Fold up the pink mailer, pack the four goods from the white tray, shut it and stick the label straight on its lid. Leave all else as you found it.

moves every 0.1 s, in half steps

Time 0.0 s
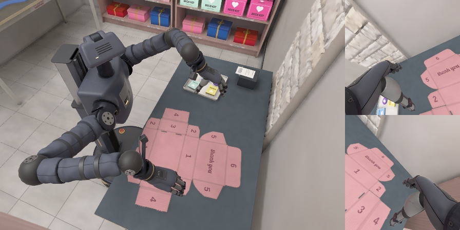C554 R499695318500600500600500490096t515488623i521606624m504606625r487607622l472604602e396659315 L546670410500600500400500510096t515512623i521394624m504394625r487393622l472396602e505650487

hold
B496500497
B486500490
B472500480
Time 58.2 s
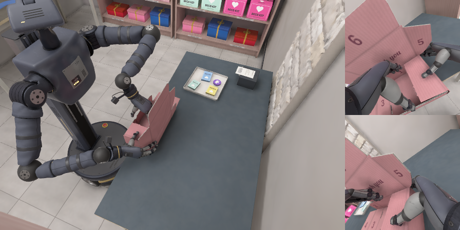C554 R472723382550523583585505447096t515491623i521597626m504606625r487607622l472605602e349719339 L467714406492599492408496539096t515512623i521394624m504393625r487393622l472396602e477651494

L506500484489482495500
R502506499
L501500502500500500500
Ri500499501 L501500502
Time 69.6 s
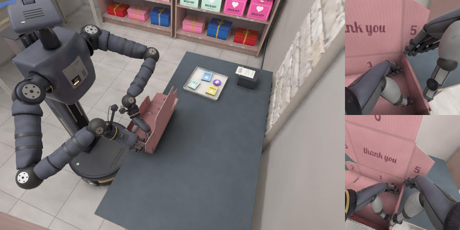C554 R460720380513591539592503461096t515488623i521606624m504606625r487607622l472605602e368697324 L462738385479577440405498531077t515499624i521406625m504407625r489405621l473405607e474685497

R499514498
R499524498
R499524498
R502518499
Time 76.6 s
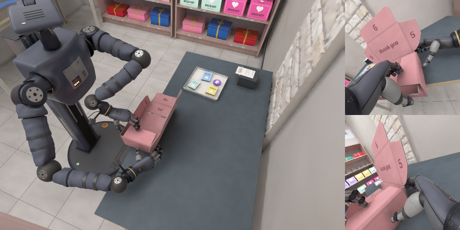C554 R475730373507535594597478501090t515494625i521599625m504599625r487600622l472598606e371718338 L449723396523597488403523503079t515501625i521406625m504406625r488406622l473405607e466662459

R483496510503508493500 L511504495e503524508
R483496510501508494500 L515504494e504518509
R484498512502508496500 L516504496e504516509
R488500511502508496500i501497501 L515500494t501498500e504514509
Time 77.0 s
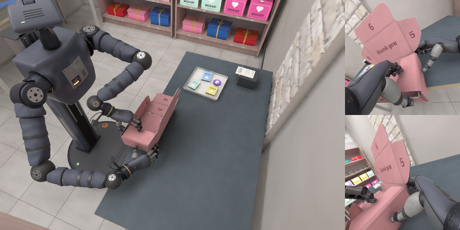C554 R472729375514533593596474494092t515494625i520603624m504599625r487600622l472598606e364718338 L452724395522597488403523503081t514503624i521406625m504406625r488406622l473405607e467666461

R490502510503506498500i501495502 L514500495e504514509
R493500507502504499500i501494502 Lt501497500e502512506
R498500504i501494502 L504500499t502497500
Ri500494501 Lt502496500
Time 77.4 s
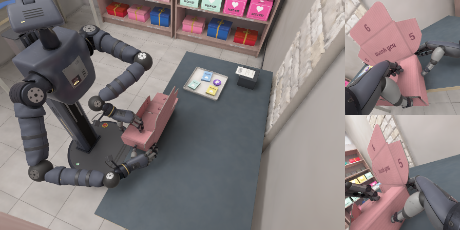C554 R471729375517532593596473491090t515494625i521600626m504599625r487600622l472598606e361719339 L453724394522597488403523503081t514503624i521406625m504406626r488406622l473405607e467669462

L500502500
Lt503496501
Lt503496501
L500500500498500501500t503498501i500497500m500498500r500498500l500498499
L501504502496500508500e505518514
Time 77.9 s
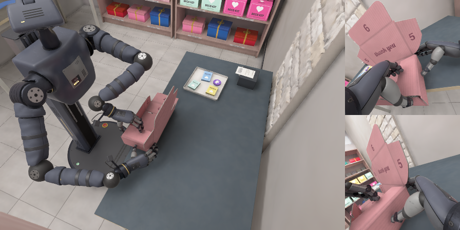C554 R471729376517532593596473492090t514494625i521599626m504599625r487600622l472598606e361719339 L453724394522597488403522503081t514502624i521406625m504405626r488405622l473404607e467669463

L501508502495498514500t503499501i500498500
R498502504502500499500 L502508503493498517500t503499501
R495502504500502497500t501500499 L502508503493500517500
R494502505499502496500i501498500 L502508503493500517500
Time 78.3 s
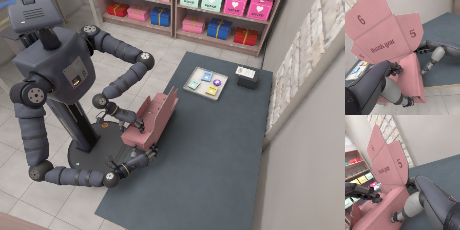C554 R471730376518532593596472491090t515494624i521599625m504599625r487600622l472598606e360720339 L453725395510598483401511502084t516503625i521404625m504404625r488404622l472403606e470673468

R494502505 L502508503493500517500
R495502504499500496500
R494502502499502496500i500497501
Rt500500501
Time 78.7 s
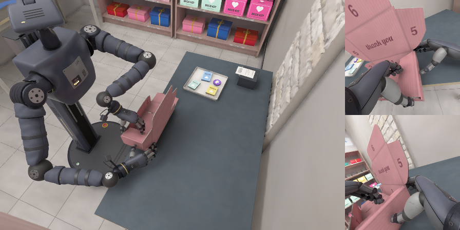C554 R470730376520532593595469490090t515494624i521600625m504599625r487600622l472598606e359721340 L453727395502598480400503502084t516503625i521404625m504404625r488404622l472403606e471675472

R498500501499500498500 L500500500
Ri500495501
Lt501498500
Lt501497500
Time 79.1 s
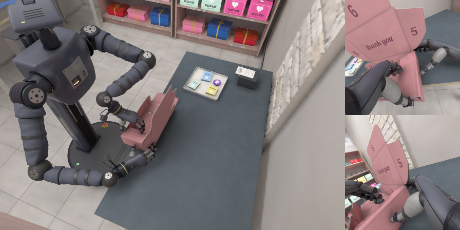C554 R469730376520532593595469490090t515494624i521599625m504599625r487600622l472598606e359721340 L453727395503598480400503502084t516503625i521404625m504404625r488404622l473403606e471675472

R497502502i500496501
R495502504500502500500 L500502500500498503500t500497500
R495500504 L501506502494498512500
R495500504 L504512502488500524500
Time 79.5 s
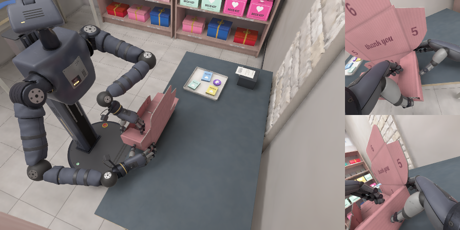C554 R469730376521532592595469489090t515494625i521599625m504599625r487600622l472598606e358721340 L453727395499598478400499501084t514503624i521403625m504404625r488404622l473403606e471676474

R498500504 L504514502484502529500
L504514499484504529500t502497501
L500516497485508528500
Ri500497501 L500516497484512526500i499501501e505518548
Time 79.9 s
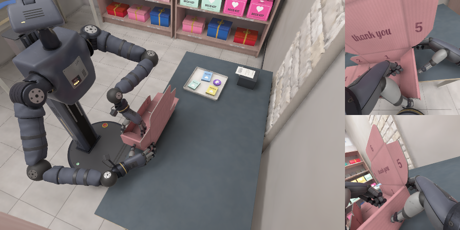C554 R469730377521532592594469489090t515494625i521599625m504599625r487600622l472598606e357721340 L453729395480593469402481505085t514504624i521403625m504404625r488404622l473403606e473682485

L499516496483514524500t502496501
L500514493484518522500
L499510488485524513500
R501502504 L498504487486530505500
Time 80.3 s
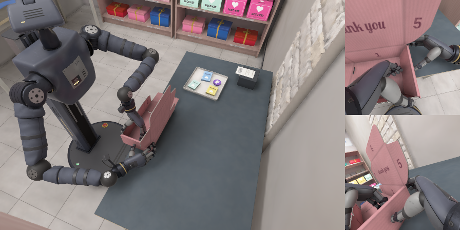C554 R469730377521532592594469489090t515494625i521599626m504599625r487600622l472598606e357721340 L452732393459583462409466523085t516504624i520403626m504404625r488404622l473403606e474686494

R502502506 L498500487491528501500t500495501i501502500
R500500507 L499498488495524496500
R501500509 L499496491496516495500t500494501i502502500
R501502509i501497500 L498496494498510494500t500494501
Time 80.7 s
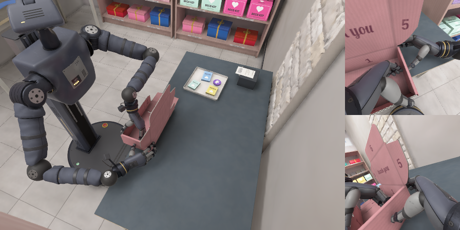C554 R469730377521532592594469489090t515494624i521599626m504599625r487600622l472598606e358721341 L451732391453582466414468540085t516504624i520404626m504404625r488404622l473403606e474685496

R501502509 L499496496499506496500t500493501
Ri501498500 Lt499493501i503501500
Li504500500
L498498497497502500500
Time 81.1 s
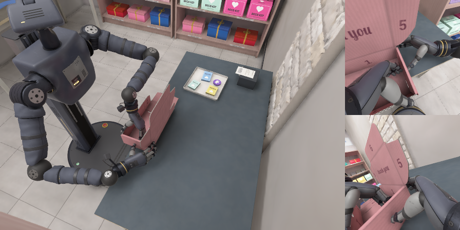C554 R469730378521532592595469490090t514494624i521599625m504599625r487600622l472598606e358721341 L451732391454583467415469542085t516504624i519404625m504404625r488404622l473403606e474685495

Lt499493501
Rt502501500 Li505501500
Ri500499501
L496508498495502496500i506501501
L491520501493500493500t498493501i506501501
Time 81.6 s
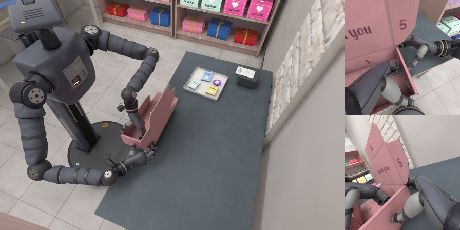C554 R469730378521532592595469490091t514494624i521600625m504599625r487600622l472598606e358721341 L451732391455582466414471542084t516503624i519404625m504404625r488404622l473403606e474686496

L488528504491500491500i506501501
R501502504501502502500 L487532502493500493500e493524510
R499498498505504514500t501503501i500500499 L492528499495502496500t495491501e496514505
R496494495510504525500t500505501i500501499 Lt494489502
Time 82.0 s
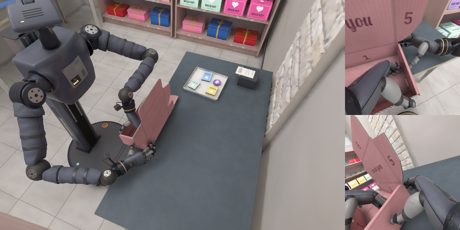C554 R468729378520532593595471490092t516491623i521598626m504599625r487600622l472598606e357720339 L449735392460583461412477542088t519506624i521403625m504404625r488404622l473403606e473689498

R498490497512504531500 Lt493488502r499499500
R500488497512502533500t503504501 Lt492487502
R502486499513504532500 Lt492485502
R503486500512508531500t504503501 L499518496t492484502r498499500
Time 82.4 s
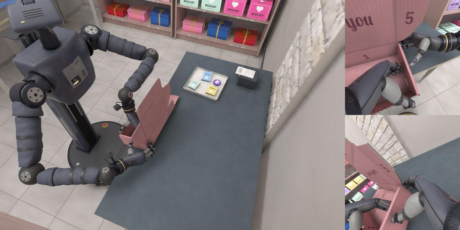C554 R467727378514528595599494487090t513494624i521599625m504599625r487600622l472598606e357712332 L449735392461583460412478542088t518507624i522403625m504404625r489404622l473403606e473689498

R502488506509516523500 Lt492484502
R504488509508522514500t507503501 Lt491483501i503502500r497499500
R504496512505516504500t511504502 Lt491482501i503502500
R502502513501508494500t516504503
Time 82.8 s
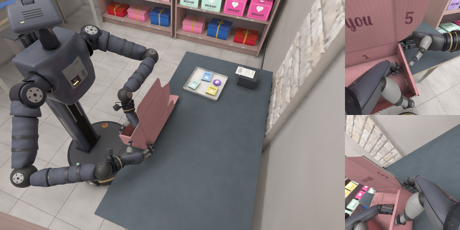C554 R467724377522525594597509475091t504493623i521599625m504599625r487600622l472598606e354708329 L449735392461583460412478542087t515505624i521403625m504404625r488403621l473403606e473689498

R503508515497504492500t519505503 Lt493482502
R504512516497504492500t520505502 L503518498500504503500
R504514516500504493500t520506502
R504512519500504493500t518507502 Lt494481502i504503501r498500501
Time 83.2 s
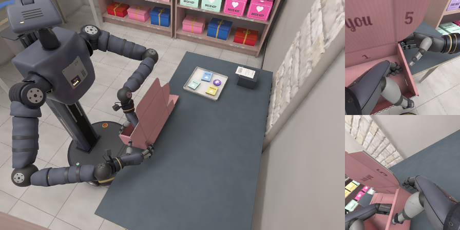C554 R467725377523526594597502475092t511492624i521599625m504599625r487600622l472598606e353711331 L449735392462583460411479541087t514506624i521403625m504404625r488403621l473403606e473689498

R505510521t516508502 Lt494480502
Lt494479501
R505506521500506500500t513508501
Rt513509501e498494497 Lt495478501
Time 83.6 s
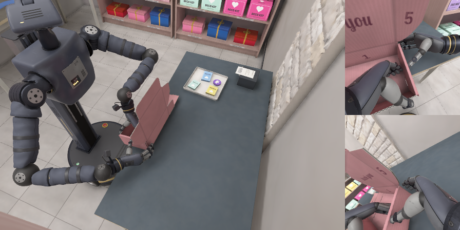C554 R467726377523526594597500476091t516492624i521599625m504599625r487600622l472598606e353712332 L448735392462583460411479541086t514505624i521403625m504404625r488403621l473403606e473689498

Li504504501
hold
Rt512508501 L504520495499504506500t494483503i504501502m500497500r498497501l500497499
R508506519499502498500t511509502 L506516495504504512500t494485504i505499502m500495500r498495501l500496498
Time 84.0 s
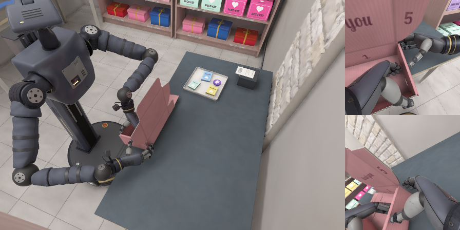C554 R466726377523526594597499476090t517494624i521599625m504599625r487600622l472598606e353711331 L449734392462583460411479541086t514504624i520403626m504403626r487402622l472402606e473689498

R509506516498498497500 L508512494507504520500t495485503i505498501r498494501
R511506512496498495500t510508502 L510512493506502523500t496485503i505498500r498495500
R510506510496496495500t509506501 L511510495508502524500i505497500r498495500
R507506510496496495500t507504500 L509510496508502524500
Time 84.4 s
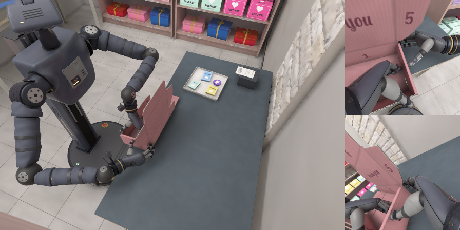C554 R467726377519527594598496481086t519498626i521599625m504599625r487600622l472598606e355713333 L449733392453580464414467539092t512507624i521401626m504399626r488399622l473400605e473687497

R507504510496496495500t506502500 L508508494507502520500t501493502i501498499m500501500r499503499l499502501
R506504508498498497500t505499500 L505508496505502514500t502494501i500501500m500502500
Rt503497500 Lt503495501
Rt502496499 Li500501501
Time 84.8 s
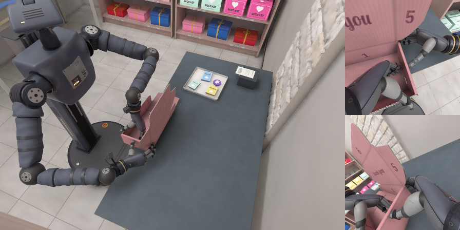C554 R468727377516529594599493486084t521500626i521599625m504599625r487600622l472598606e357714333 L450733392444576467418456537094t513509624i521399625m504400625r488401621l472404607e474686496

Rt500496499 Lt502492503r500501500l500498499
Rt500495499 Lt502495502i500499500m500499500
R500498503504500509500t499495499 Lt501498501
R502492499507500520500t499495499 Lt501496501
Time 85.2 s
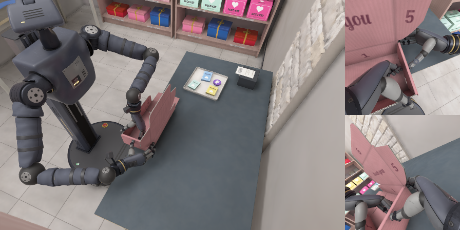C554 R468726377515528595599496485088t519496625i521599625m504599625r487600622l472598606e357713333 L450733392443576468419456538094t514509624i521399626m504400626r488403621l473404607e474686497

R503486498509502523500t499496499 Lt501492502i500501500m500501500
R503482500509506523500t498498500
R503488508505514514500t497500500
R503494515502520503500t497502500
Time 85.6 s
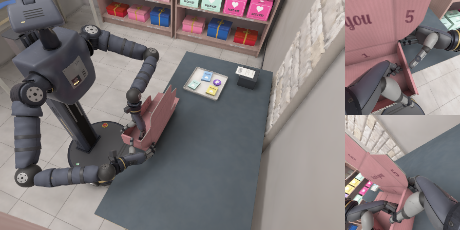C554 R469723378516525596597511480092t517492624i521599625m504599625r487600622l472598606e358707329 L450733392443576468419455538091t515506625i520399626m504401625r488403621l473404606e474686497

R501504514500514497500 Lt500497501i501500500m500499500
R499508506497504492500 Lt500498501i501499500
R500512500496500491500 Lt500499500
R500514500496500491500 Li501499500m500499500
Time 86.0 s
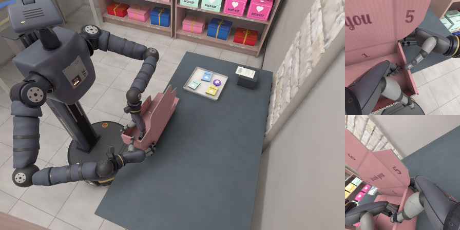C554 R469724379523525594596507474090t517494624i521599625m504599625r487600622l472598606e355709330 L450733392443575468419455538094t515509624i520398626m504400626r488403621l473404606e474686497

R497516500496500491500 Lt500495501
R497516500497500492500t495500500 Lt499493502i500501500m500501500
R498514501496500495500t492500500 Lt499493502i500502501
Rt489499500 L499504498t500494501i500501500m500501500
